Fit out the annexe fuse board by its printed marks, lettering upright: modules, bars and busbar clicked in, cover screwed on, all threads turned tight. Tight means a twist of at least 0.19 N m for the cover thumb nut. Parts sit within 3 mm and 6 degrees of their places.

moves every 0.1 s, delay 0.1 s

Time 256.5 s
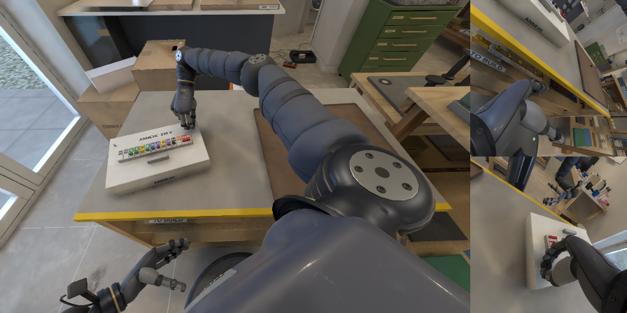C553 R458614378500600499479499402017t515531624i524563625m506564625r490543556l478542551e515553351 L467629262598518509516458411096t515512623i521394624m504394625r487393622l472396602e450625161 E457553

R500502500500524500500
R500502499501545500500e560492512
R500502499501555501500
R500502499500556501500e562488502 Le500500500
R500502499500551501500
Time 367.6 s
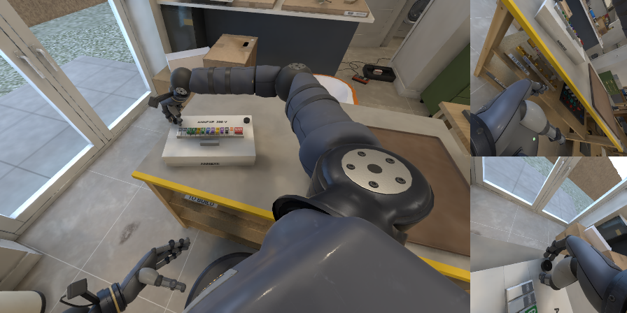C553 R440615384501600500414501552033t515523624i524570626m506571625r490540564l478540558e539559354 L467629262598518509516458411096t515512623i521394624m504394625r487393622l472396602e450625161 E457553

R500500500500463500500t500501500i500498500m500499500
R500500501500463500500t500505500i500494500m500495500
R500500500500462500500i500494500
R500500500500462500500t500505500i500494500m500495500
R499500499500460500500t500504500i500494500m500495500
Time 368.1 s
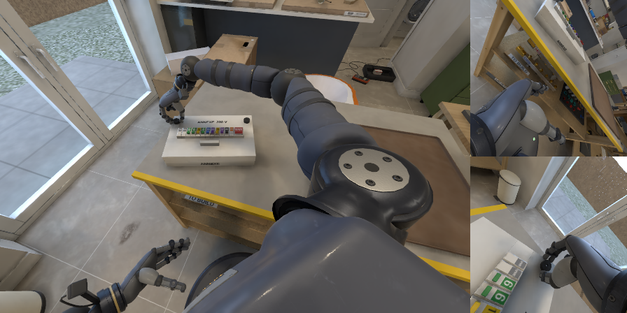C553 R441615384500600500401500484023t515527624i524564626m506566625r490540566l479539559e532563353 L467629262598518509516458411096t515512623i521394624m504394625r487393622l472396602e450625161 E457553

R500500500500458500500t500499500i500494500m500495500
R500500500500464500500i500499500m500495500
R500500499500480500500t500506499i499497499m500498499
Rt500514497i499495498m500498498r500500498l500500498
Rt500511498r500500497
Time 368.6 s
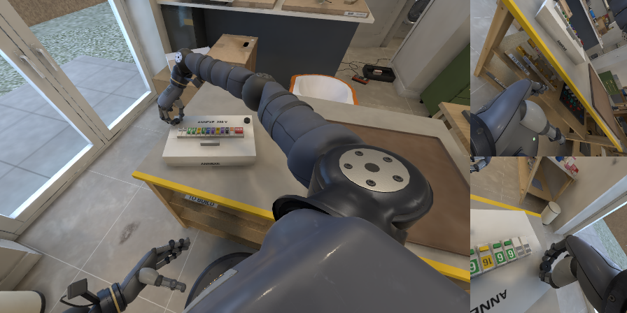C553 R441615384500600500421499439019t516527625i524560626m506562625r490540566l479539559e517564350 L467629262598518509516458411096t515512623i521394624m504394625r487393622l472396602e450625161 E457553

Rt500510497i499495498m500496498l501500497
Rt501511497i499493498m500494498r500500497
Rt501512497r500500497l501500498
Rr500500497l500500498
Rr500500497l500500498
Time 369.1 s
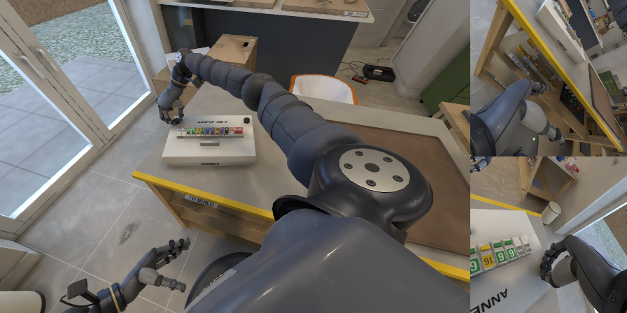C553 R441615384500600500421500439017t516528624i524559626m506562625r490540561l479540555e516564350 L467629262598518509516458411096t515512623i521394624m504394625r487393622l472396602e450625161 E457553

R500500500500507500500l500500498
R499500501500524499500r500501497l500501498
R499500501501538499500
R500500501501542501500
R500500501500542501500t501514496r499501499l500501499
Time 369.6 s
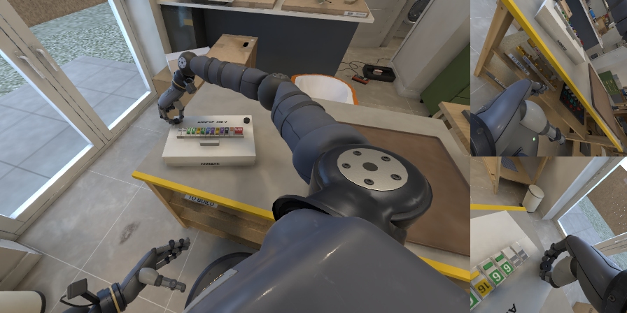C553 R440615384501600500401501483017t515528625i524559626m507562625r491541557l479541552e531565353 L466629262598518509516458411096t515512623i521394624m504394625r487393622l472396602e450625161 E457553

R500500501500541501500t501515496i498493498m499494498
R500500501500539501500t502517495i498492497m499493497r499501499l500501499
R500500500500538500500r500501499e508504499
R500500501500541500500e498517497
R500500501500545500500t502514496i499493497m500494497e490520496
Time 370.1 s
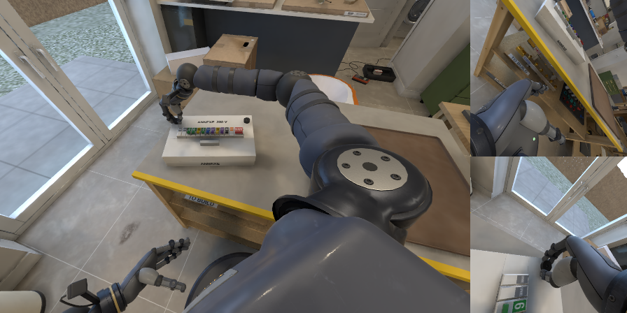C553 R440615384501600500412501548017t515529624i524559625m506562625r490542556l478542551e539564353 L467629262598518509516458411096t515512623i521394624m504394625r487393622l472396602e450625161 E457553

R501499502500535501500t501507499i499497499m500497499
R500499501t500499500i500500501m500499500
R500499501500502499500t501498500i500502500m500501500
R501500501500498499500t501498500i500503500m500503500
R500500500500487500500t501497500i500504500m500504500
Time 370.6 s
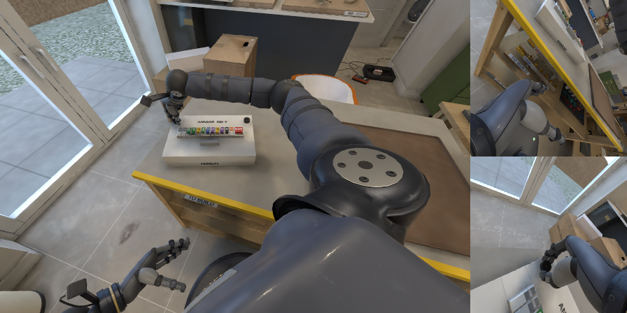C553 R440615384501600500436501577022t515526625i524562626m506564625r490542556l478542551e536569352 L467629262598518509516458411096t515512623i521394624m504394625r487393622l472396602e450625161 E457553

R500500499500472500500t500494500i500510500m500506500r500498502l500499502
R501500499500463500500t500496500i500508500r500499504l500499503
R500500500500460500500t500499500m500503500l501497504
R500500500500459500500r500499506l501498505
R499500499500459500500r500499505l500500503
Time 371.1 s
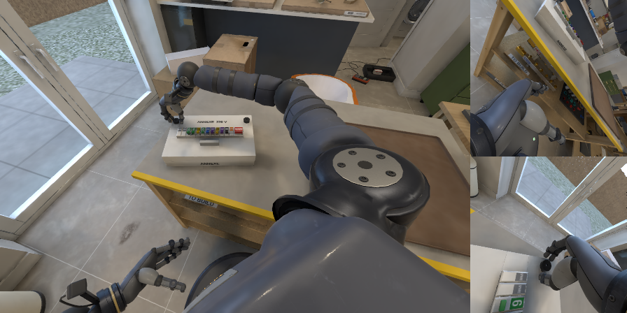C553 R440615384501600500402501522033t515522625i524571626m506570625r490541561l479539556e538568352 L467629262598518509516458411096t515512623i521394624m504394625r487393622l472396602e450625161 E457553

R499500499500469500500t500501500r500500504l500500503
R500500499500486501500t500502500i500498500m500499500r500500503l500500503
Rt500506500i500493500m500495500
R501500500500500500500
Rt500505500i500493500m500495500
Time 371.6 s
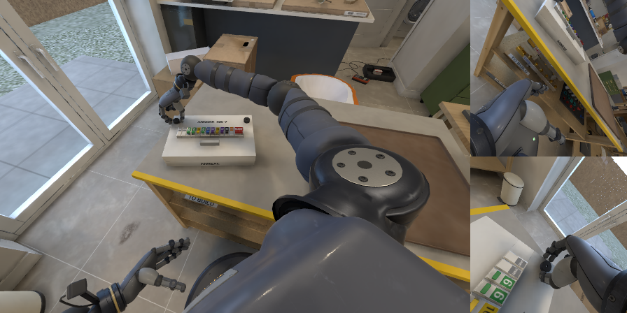C553 R440615384500600500400500494024t515527625i524565626m506566625r490540566l478539560e534569352 L467629262598518509516458411096t515512623i521394624m504394625r487393622l472396602e450625161 E457553

Rt500500499i500493500m500495500
Rt500499500i500493500m500495500
Ri500497500m500495500
Rt500505499i499496498m500499499
Rt501512497i499494498m500497498r500500498l501500498
Rt501518495i498491497m500495497r500500497
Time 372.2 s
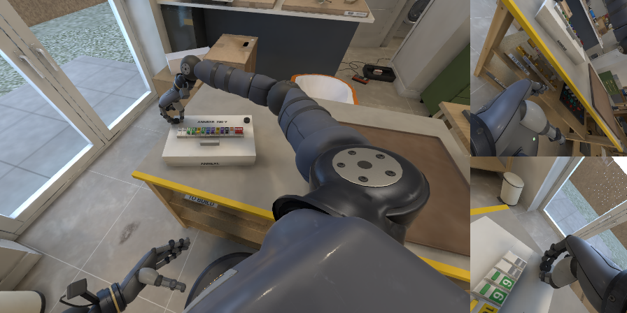C553 R440615384500600500400500494019t515526625i524559626m506561625r490540566l478539560e534569352 L467629262598518509516458411096t515512623i521394624m504394625r487393622l472396602e450625161 E457553

Rt501518495m500493497r500500497l501500497
Rt501518495i498489496m500492497r500500497
Rr500500497l501500497
Rr500500497
Rr500500497l500500498
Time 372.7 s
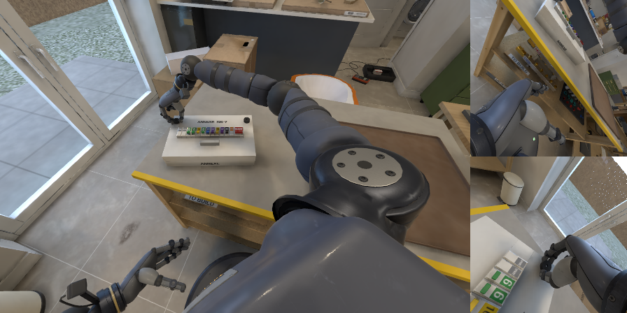C553 R440615384500600500400500494017t516528624i524559626m507561625r490540561l479539555e534569352 L467629262598518509516458411096t515512623i521394624m504394625r487393622l472396602e450625161 E457553

Rr500500497l500500498
hold
Rr500501498l500501498
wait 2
R500500500500511500500t502526491i497486495m499489495r499501499l500501499
R500500500500528500500t502528489i497485494m499488494
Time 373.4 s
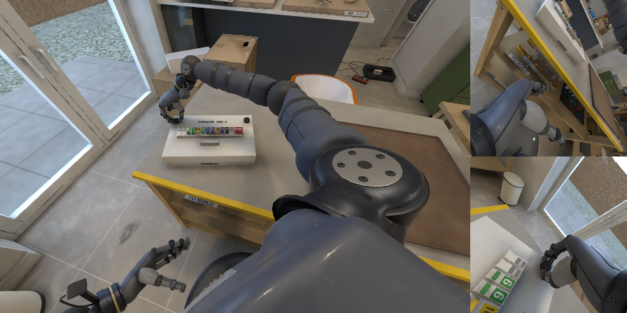C553 R440615384500600500400500496017t516528624i524559626m507561625r491541557l479540552e535569352 L467629262598518509516458411096t515512623i521394624m504394625r487393622l472396602e450625161 E457553

R501499501500530500500t503530489i497485494m499487494r499501499l500501499
R501499501500517500500r500502499
Rt506528490m498485494
Rm498485493
hold
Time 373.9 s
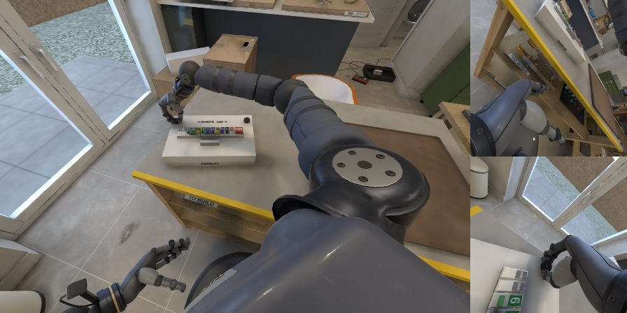C553 R440615384500600500404500529015t513529624i525557625m506562625r490543556l478542551e539568352 L467629262598518509516458411096t515512623i521394624m504394625r487393622l472396602e450625161 E457553

hold
R500500501500518500500t507529489e500511497
R501499502500535500500e498518495
R501499502500527500500
R501499501500511500500
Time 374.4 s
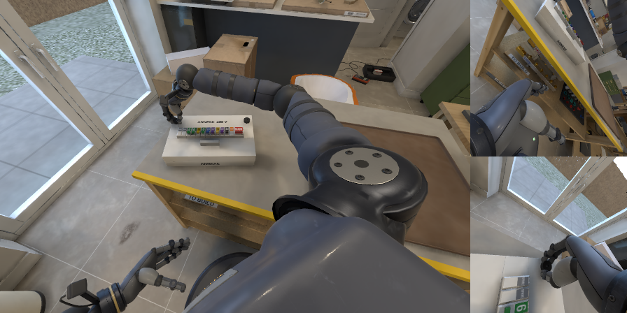C553 R440615384500600500414501552015t513529624i525557625m506562625r490543556l478542551e538573351 L467629262598518509516458411096t515512623i521394624m504394625r487393622l472396602e450625161 E457553

R501499501
Rt508529489
hold
hold
R501499501500519500500
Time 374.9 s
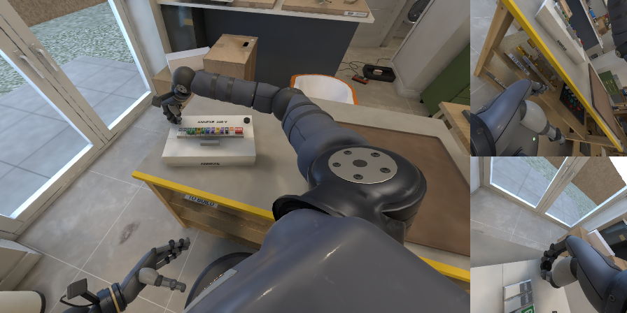C553 R440615384500600500420500559015t513529624i525557625m506562625r490543556l478542551e538574351 L467629262598518509516458411096t515512623i521394624m504394625r487393622l472396602e450625161 E457553

R501499501500535500500
R501499501501527500500t509529489i495485494
hold
hold
hold
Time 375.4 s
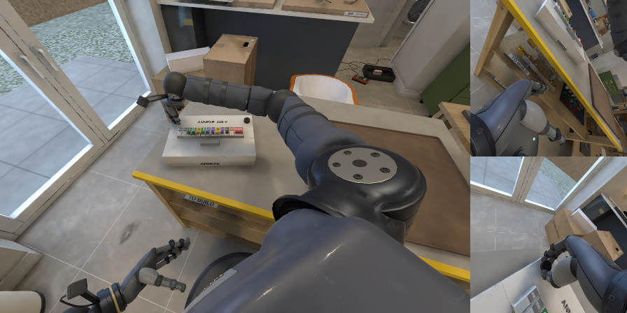C553 R441615384500600500444500583015t512529624i524558626m506562625r490543556l478542551e534575350 L467629262598518509516458411096t515512623i521394624m504394625r487393622l472396602e450625161 E457553

hold
R501499501499520500500t512529489
R502499501500536500500
R501499501500526499500
R502499501500509499500
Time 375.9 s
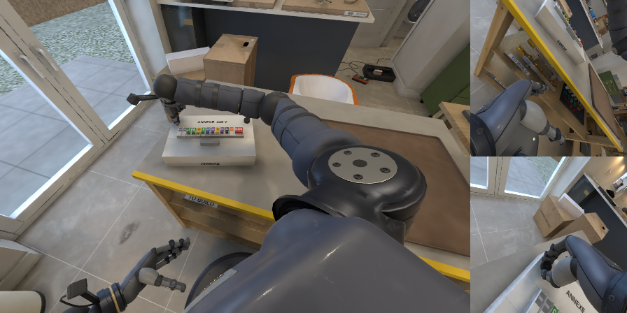C553 R441615384500600500472500596015t513530624i524558626m506562625r490543556l478542551e529576349 L467629262598518509516458411096t515512623i521394624m504394625r487393622l472396602e450625161 E457553

R502499501500502500500
hold
hold
R502499501500519500500
R503499501500535500500t513529488m500484493
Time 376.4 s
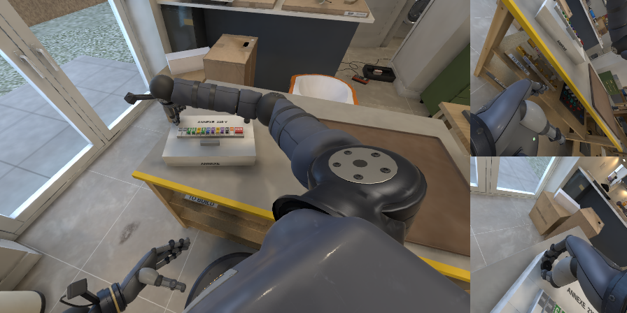C553 R441615384500600500479500598015t513530624i524558626m506562625r490543556l478542551e527576349 L467629262598518509516458411096t515512623i521394624m504394625r487393622l472396602e450625161 E457553

R502499501500527499500
hold
R503499500
R503499500500501500500
hold
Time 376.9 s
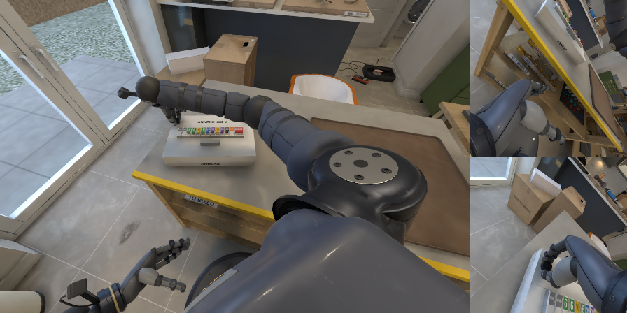C553 R441615384500600500509500600015t513529624i524557626m507563626r490543556l478542551e518577347 L467629262598518509516458411096t515512623i521394624m504394625r487393622l472396602e450625161 E457553

hold
R503499501500517500500t515529488m498483492e486496497
R503499501500530500500
R503499500500523499500
hold
Rt504525490i497485494m500481491
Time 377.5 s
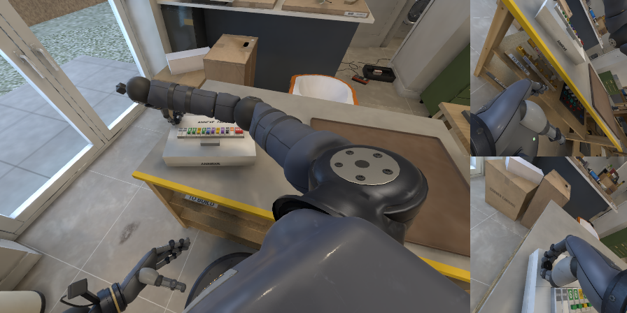C553 R441615385500600501537499593003t526540621i523554625m505561625r490543556l478542551e511576344 L467629262598518509516458411096t515512623i521394624m504394625r487393622l472396602e451624161 E457553

Rt490512495i498488495m500486494
R503499495499500500500i497487495
R501499494t489510496i496486495m500489495
Rt490511496
Ri497485494m500488495
